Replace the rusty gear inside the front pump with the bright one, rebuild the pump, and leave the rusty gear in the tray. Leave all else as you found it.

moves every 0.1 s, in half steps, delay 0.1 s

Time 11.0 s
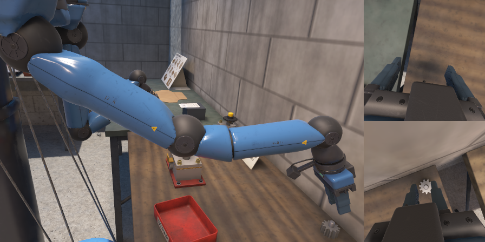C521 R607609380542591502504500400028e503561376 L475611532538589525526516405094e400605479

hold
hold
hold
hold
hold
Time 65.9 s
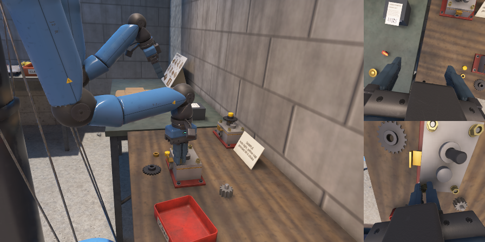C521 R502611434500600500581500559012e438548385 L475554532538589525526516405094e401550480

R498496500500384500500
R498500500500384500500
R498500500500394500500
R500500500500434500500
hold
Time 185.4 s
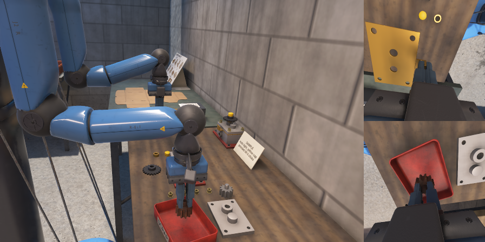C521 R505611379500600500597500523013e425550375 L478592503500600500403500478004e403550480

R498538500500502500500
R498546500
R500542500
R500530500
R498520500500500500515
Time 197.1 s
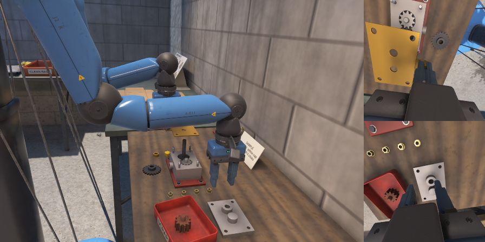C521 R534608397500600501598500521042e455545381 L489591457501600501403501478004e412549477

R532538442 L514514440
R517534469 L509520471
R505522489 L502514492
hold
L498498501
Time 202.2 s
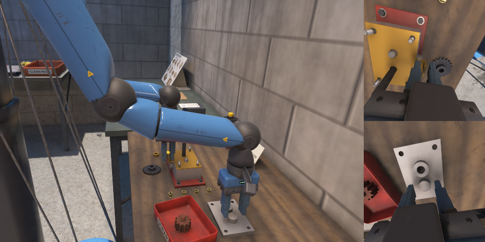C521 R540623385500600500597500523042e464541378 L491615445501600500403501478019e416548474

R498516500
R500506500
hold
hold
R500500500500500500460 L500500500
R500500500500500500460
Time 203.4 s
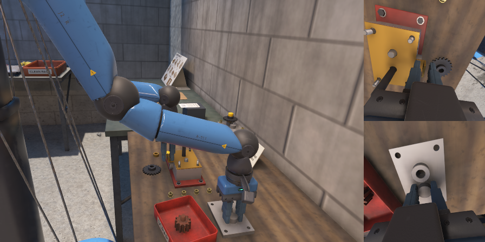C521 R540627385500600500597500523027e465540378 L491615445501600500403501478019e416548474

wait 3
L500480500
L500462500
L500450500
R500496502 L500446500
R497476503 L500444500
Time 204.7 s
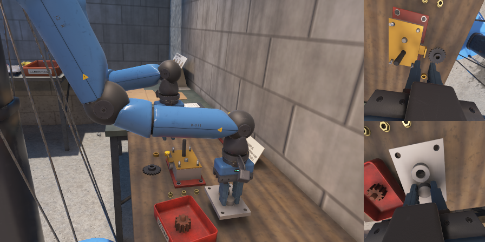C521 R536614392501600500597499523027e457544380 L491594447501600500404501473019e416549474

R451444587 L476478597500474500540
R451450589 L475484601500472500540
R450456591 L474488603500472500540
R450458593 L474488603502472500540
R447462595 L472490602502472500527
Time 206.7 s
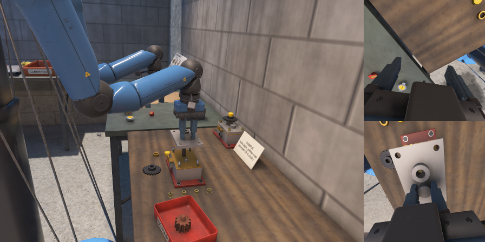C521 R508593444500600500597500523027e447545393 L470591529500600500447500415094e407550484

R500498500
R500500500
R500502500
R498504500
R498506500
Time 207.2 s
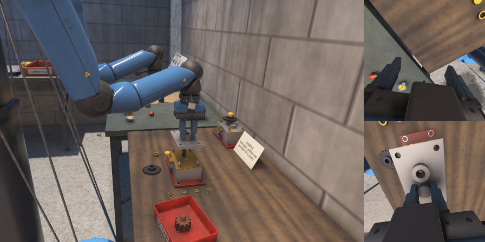C521 R508594444500600500597500523027e447545393 L470591529500600500447500415094e407550484

R498508500
R500508500
R500508500
R500506500
R498506500
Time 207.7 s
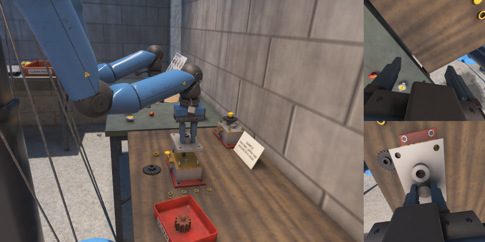C521 R508597444500600500597500523027e447545393 L470591529500600500447500415094e407550484

R498508500
R500508500
R500506500
R500506500
R498508500
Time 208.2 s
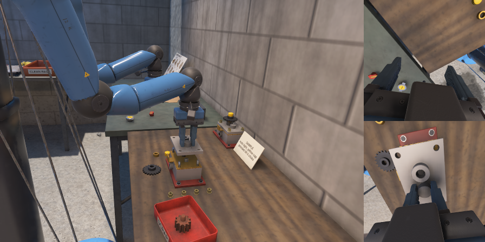C521 R508600444500600500597500523027e446545393 L470591529500600500447500415094e407550484

R498508500
R500506502
R500506502
R500508500
R498508500
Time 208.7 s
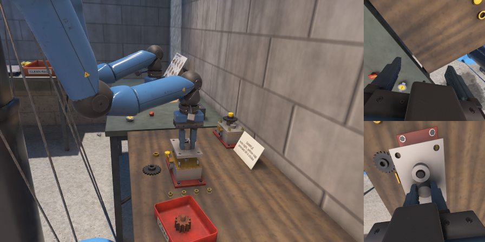C521 R508603445500600500597500523027e446545393 L470591529500600500447500415094e407550484

R500506500
R500506500
R500508500
R498508500
R498506500
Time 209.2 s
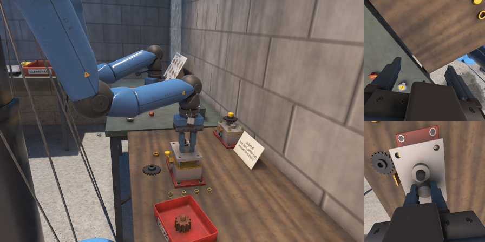C521 R508606444500600500597500523027e446545393 L470591529500600500447500415094e407550484

R498506500
R500508500
R500508500
R500506500
R500506500
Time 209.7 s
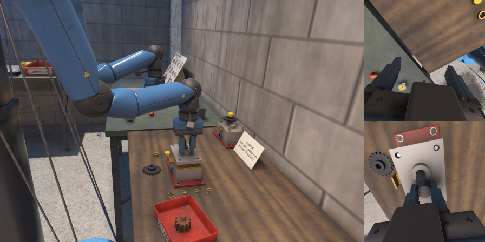C521 R508609444500600500597500523027e446545393 L470591529500600500447500415094e407550484

R498508500
R498508500
R500508500
R500506500
R500504500
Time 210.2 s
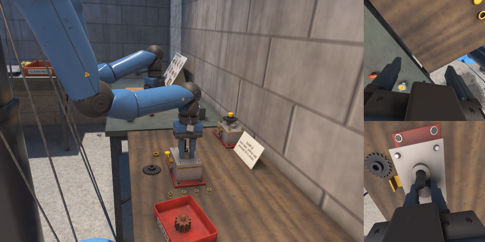C521 R508612444500600500597500523027e447545393 L470591529500600500447500415094e407550484

hold
hold
R498502500500500500515
hold
hold
hold
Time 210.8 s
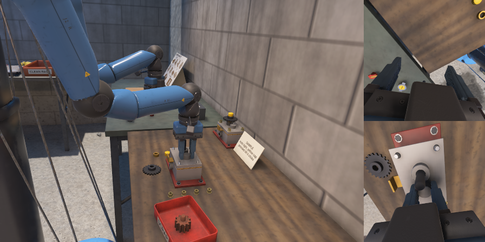C521 R508613444500600500597500523035e447545393 L470591529500600500447500415094e407550484

hold
hold
R500490500
R500472500
R499454494500526500482
R500440484500568500500
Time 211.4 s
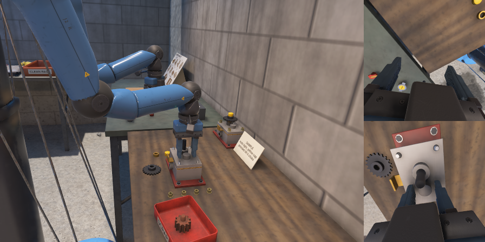C521 R508610445500600500597500523042e446545393 L470591529500600500447500415094e407550484

R498448463500594500500
R496474437500604500500
R494508419500606502500
R496536413500604502500
R496556419500602500500
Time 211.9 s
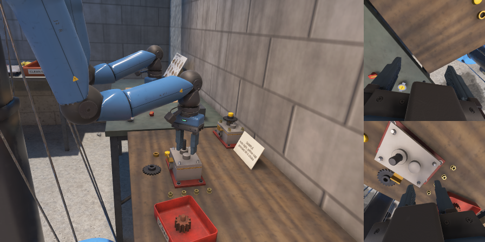C521 R507601432500600500582500443042e441548386 L470591529500600500447500415094e407550484

R498568430500598500500
R498566448500574500500
R498552473498536500500
R498534491
hold
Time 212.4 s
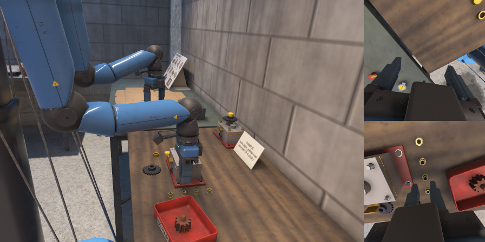C521 R506617415499600500523500403024e435549380 L470591529500600500447500415094e407550484

R500502500
hold
hold
R500516500500498498500
R500534500
R498540500500498500500
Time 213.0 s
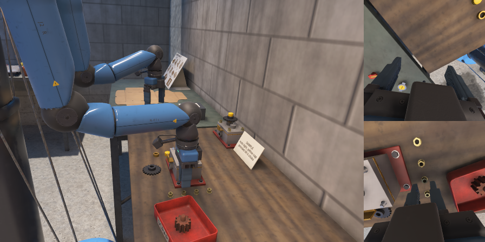C521 R506621415500600500523500403024e435549380 L470591529500600500447500415094e407550484

R500536500
R500526500
R500516500
hold
hold
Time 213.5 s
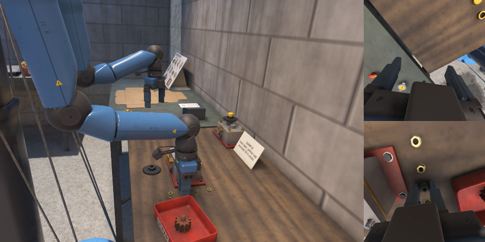C521 R506629415500600500524500403024e437549381 L470591529500600500447500415094e407550484

R500500500502500500476
hold
R500500498500500500500
hold
R500498500
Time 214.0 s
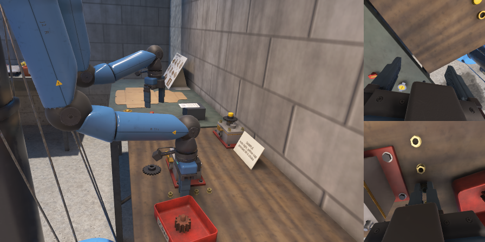C521 R506630415500600501524501403012e437549381 L470591529500600500447500415094e407550484

hold
hold
hold
R500486500500476500500
R500470502500450500500
R499464504500424500500
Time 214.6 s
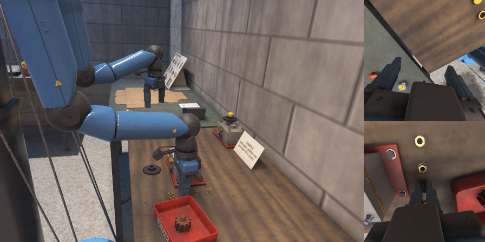C521 R506627415500600501536500407012e437549380 L470591529500600500447500415094e407550484

R496466507498402500500
R495468511498392500500
R497468514500390500500
R496468516500392500500
R495470519500392500500
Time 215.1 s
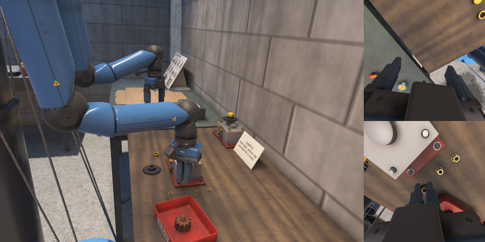C521 R505618418500600500597500475012e435549380 L470591529500600500447500415094e407550484

R493472521500390500500
R495472523500390500500
R494474525498392500500
R494478525498392500500
R494478527500390500500
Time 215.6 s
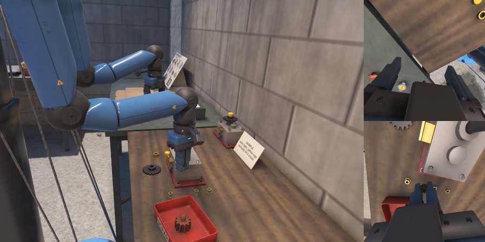C521 R504611424500600500571500570012e436549381 L470591529500600500447500415094e407550484

R493480529500390502500
R493482529500392502500
R493486529500400502500
R494498525502436500500
R496508518502476500500
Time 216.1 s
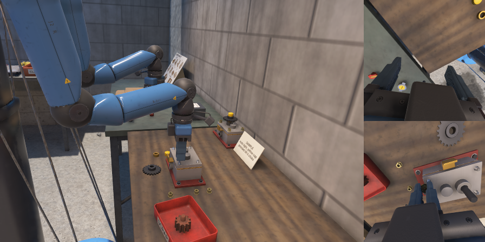C521 R502606432500600499482501598012e438548384 L470591529500600500447500415094e407550484

R498508508
hold
R498500500
hold
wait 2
R500500500498500500500
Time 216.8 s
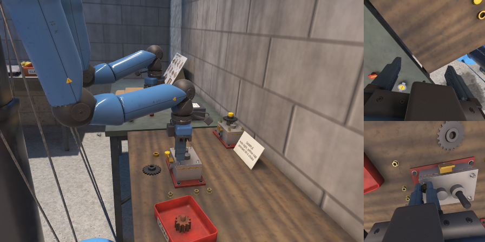C521 R502607434500600500477500597012e438548385 L470591529500600500447500415094e407550484

R502502500
R502504500
R500506500
R500508500
R500508500
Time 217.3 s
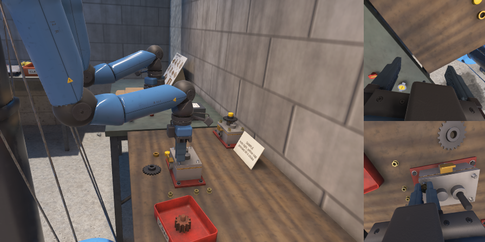C521 R502609434500600499477501597012e439548385 L470591529500600500447500415094e407550484

R500508500
R500510500
R500508500
hold
hold
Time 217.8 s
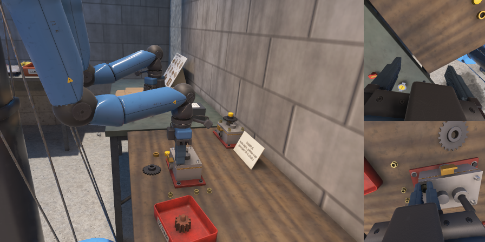C521 R502611434500600499477501597012e439548386 L470591529500600500447500415094e407550484

R500502500500548498500
R500502500500596498500
R500502500500614498500
R500502500500616498500
R500502500500616498500
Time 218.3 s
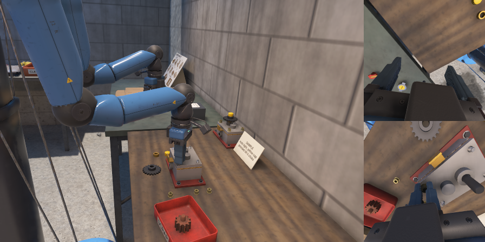C521 R502611434500600499543501590012e439548385 L470591529500600500447500415094e407550484

R500502500500616498500
R500502500500616500500
R500502502500616500500
R501502502500616498500
R501502502500616498500
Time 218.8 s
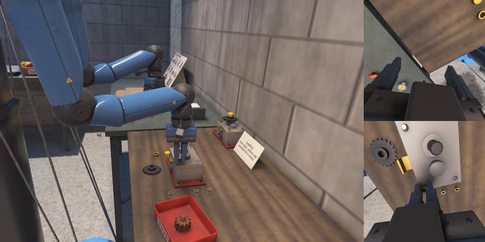C521 R502611434500600499600500503012e439548385 L470591529500600500447500415094e407550484

R502502500500616498500
R502502500500616498500
R502502500500616498500
R502502500500616498500
R502502500500616498500
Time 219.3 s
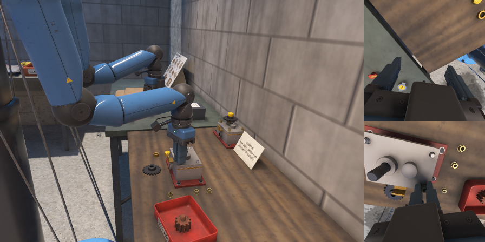C521 R502611434500600499549499413012e439548385 L470591529500600500447500415094e407550484

R502502500500616498500
R502502500500616498500
R502502500499616498500
R502502500499616498500
R502502500500616498500
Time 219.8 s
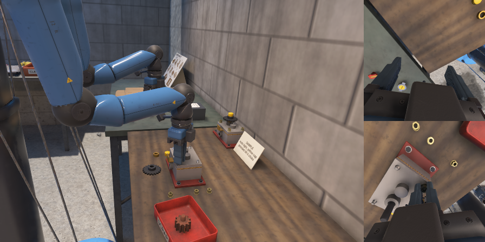C521 R502611434500600499445499416012e439548385 L470591529500600500447500415094e407550484

R502502500500616498500
R502502500500616498500
R502502500500616498500
R502502500500608498510
R502502500500568498509
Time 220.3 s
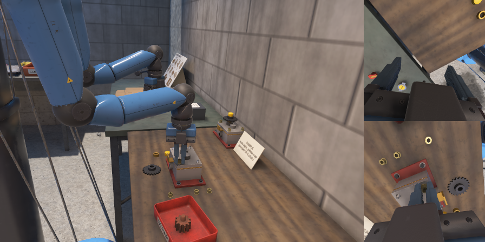C521 R502611434500600499400500509012e439548385 L470591529500600500447500415094e407550484

R502500500500526498500
R500500500
hold
hold
hold
hold
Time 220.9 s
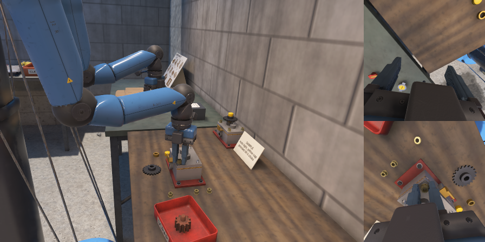C521 R502611434500600499404500529021e439548385 L470591529500600500447500415094e407550484

R500500500500452500500
R500500500500402502500
R500500498500386502500
R500498498500386500500
R498498500500384500500
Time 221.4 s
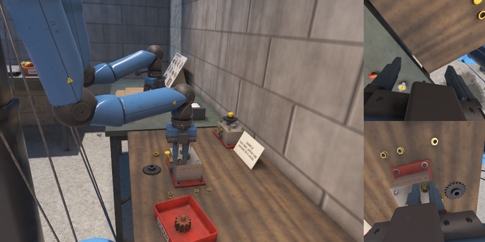C521 R502611434500600499404500472021e439548385 L470591529500600500447500415094e407550484

R498498500500386500500
R498500500500386500500
R500500500500386500500
R500500500500384502500
R500500500500384502500
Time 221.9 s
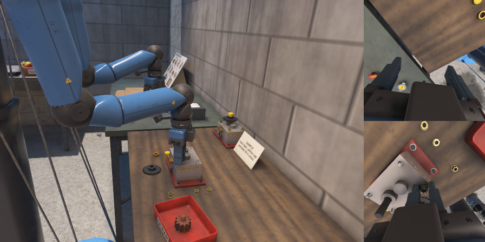C521 R502611434501600500480500402021e438548385 L470591529500600500447500415094e407550484

R500500500500386500500
R500498500500386500500
R500498500500386500500
R500500500500384500500
R500500500500384500500
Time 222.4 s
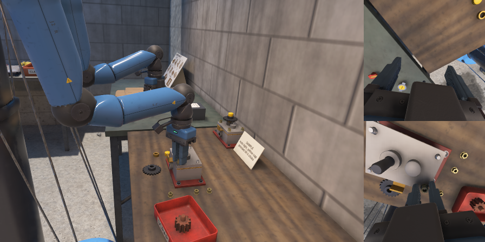C521 R502611434500600500578500437021e438548385 L470591529500600500447500415094e407550484

R500500500500386500500
R500500500500386500500
R498500500500384500500
R498498500500386500500
R500498500500386500500
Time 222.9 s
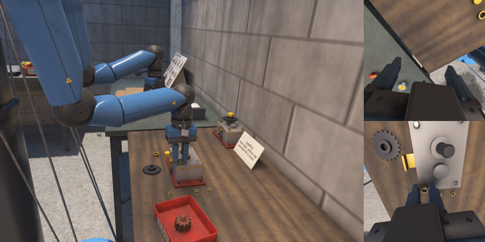C521 R502611434500600500591500540021e438548385 L470591529500600500447500415094e407550484

R500500500500386500500
R500500500500386500500
R500500500500384500500
R500500500500392500479
R500500500500434500500
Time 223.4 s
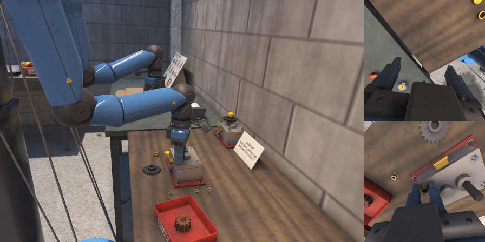C521 R502611434500600500507500600021e438548385 L470591529500600500447500415094e407550484

R500498500500476500500
hold
hold
hold
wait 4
R499498498500550498500
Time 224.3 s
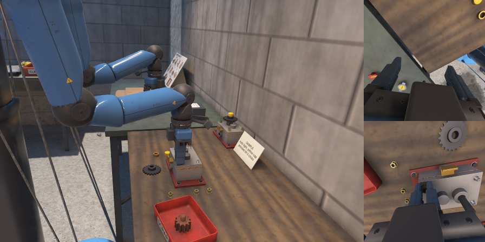C521 R502611434500600500477500597012e439548385 L470591529500600500447500415094e407550484

R499498498500598498500
R499498498500614500500
R499498498500614500500
R499498498500614500500
R499498498500616500500
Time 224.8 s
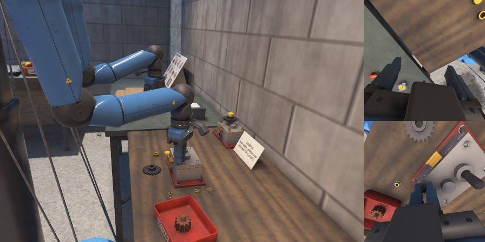C521 R502611434500600500553500585012e438548385 L470591529500600500447500415094e407550484

R499498498500616500500
R499498498500614500500
R499498498500614500500
R499498498500616500500
R499498498500616500500
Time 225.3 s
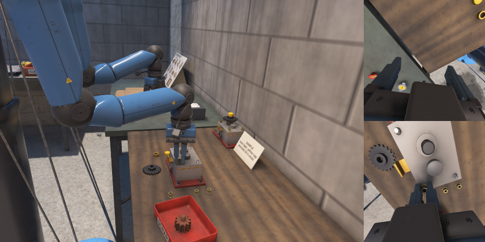C521 R502611434500600500600500492012e438548385 L470591529500600500447500415094e407550484

R499498498500614500500
R499498498500614500500
R499498498500614500500
R499498498500614500500
R499498498500616500500
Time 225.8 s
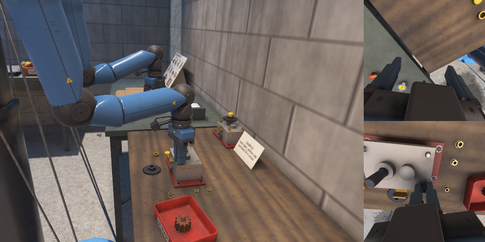C521 R502611434500600500539500408012e438548385 L470591529500600500447500415094e407550484

R499498498500616500500
R499498498500614500500
R499498498500614500500
R499498498500616500500
R499498498500616500500
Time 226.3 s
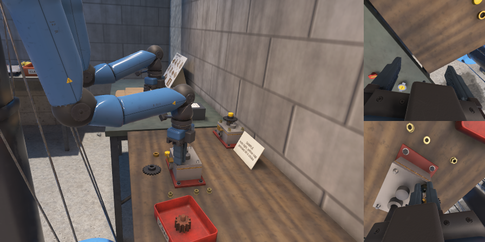C521 R502611434500600500436500423012e438548385 L470591529500600500447500415094e407550484

R499498498500614500500
R499498498500614500500
R499498498500608500510
R499498498500568500509
hold
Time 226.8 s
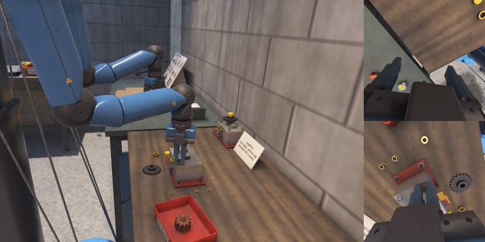C521 R502611434500600500402500519012e438548385 L470591529500600500447500415094e407550484

hold
R499498498498500500500
R500498500
hold
hold
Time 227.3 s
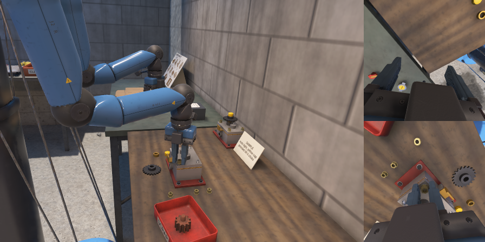C521 R501611433500600500404500529021e438548385 L470591529500600500447500415094e407550484

hold
hold
R498500500500452500500
R498500500502402500500
R500500500502386500500
R500500500500386500500
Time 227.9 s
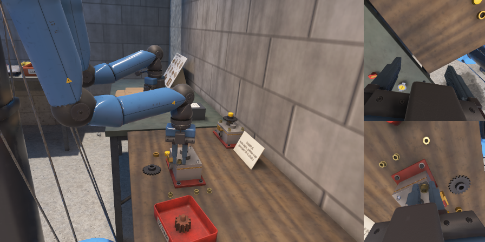C521 R501611434500600500400500493021e438548385 L470591529500600500447500415094e407550484

R500500500500386500500
R500500500500384500500
R500500500500386500500
R500498500500386500500
R500498500500386500500
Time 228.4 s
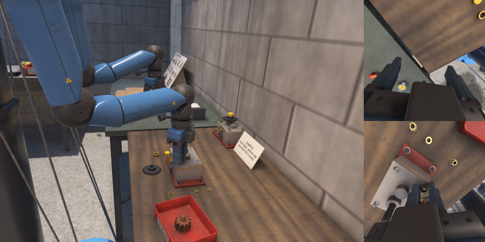C521 R501611434500600500460500409021e438548385 L470591529500600500447500415094e407550484

R500500500500384500500
R500500500500384500500
R500500500500386500500
R500500500500386500500
R500500500500386500500
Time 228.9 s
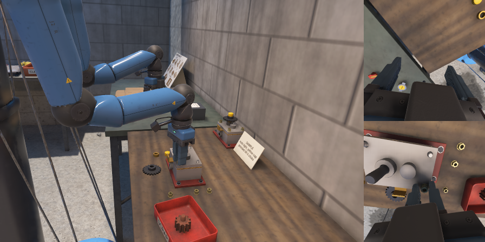C521 R502611434500600500562500422021e438548385 L470591529500600500447500415094e407550484

R500498500500384500500
R498498500500384500500
R500500500500386498500
R500500500500386498500
R500500500500384500500
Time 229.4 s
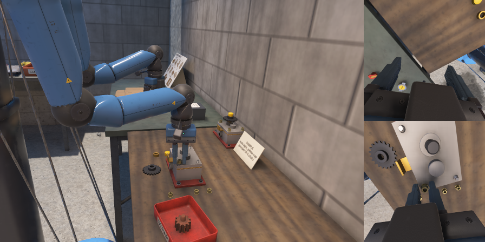C521 R502611434500600500598500519021e438548385 L470591529500600500447500415094e407550484

R498500500500384500500
R500500500500386500500
R500498500500386500500
R500498500500386500500
R500500500500392500479
